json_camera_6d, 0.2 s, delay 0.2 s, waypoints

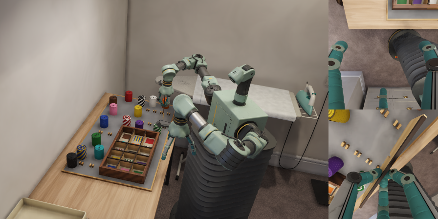R 3 -31 2006, -10 84 54, 99 10 2, 0, tips 0 -11 146, 4 4 146, -5 4 145. L 52 176 1376, -10 84 54, -32 -54 78, 142, tips 0 82 147, 71 -41 147, -71 -41 147. Base. Camera 2014, 10 -83 -54
{"right": {"position": [0.003, -0.031, 2.006], "rotation": [0.037, -0.537, 0.843, 0.994, 0.104, 0.023], "gripper": 0.000, "thumb": [0.000, -0.011, 0.146], "index": [0.004, 0.004, 0.146], "middle": [-0.005, 0.004, 0.145]}, "left": {"position": [0.052, 0.176, 1.376], "rotation": [-0.940, 0.096, -0.326, -0.325, -0.539, 0.777], "gripper": 0.142, "thumb": [0.000, 0.082, 0.147], "index": [0.071, -0.041, 0.147], "middle": [-0.071, -0.041, 0.147]}, "base": [0.000, 0.000, 0.000]}

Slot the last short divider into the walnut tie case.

{"right": {"position": [-0.031, -0.009, 1.963], "rotation": [-0.239, -0.544, 0.804, 0.966, -0.051, 0.252], "gripper": 0.032, "thumb": [0.000, 0.016, 0.128], "index": [-0.025, -0.015, 0.116], "middle": [0.024, -0.014, 0.117]}, "left": {"position": [0.051, 0.176, 1.376], "rotation": [-0.940, 0.096, -0.326, -0.325, -0.540, 0.777], "gripper": 0.142, "thumb": [0.000, 0.082, 0.147], "index": [0.071, -0.041, 0.147], "middle": [-0.071, -0.041, 0.147]}, "base": [0.000, 0.000, 0.000]}
